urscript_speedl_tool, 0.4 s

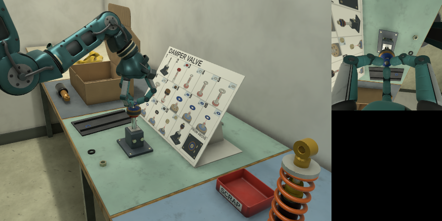R -88 347 785, 0 100 0, -99 0 -16, 18, tips 0 -17 136, 15 9 136, -15 9 137. Base. Camera 501, 1 42 91, 100 -3 0

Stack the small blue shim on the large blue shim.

speedl(in_tool([0.000, 0.001, 0.029, 0.00, 0.00, 0.00]), a=5)
rq_move(250)
set_thumb([0.000, 0.000, 0.000])
set_index([0.000, 0.000, 0.000])
set_middle([0.000, 0.000, 0.000])
set_base([0.000, 0.000, 0.000])
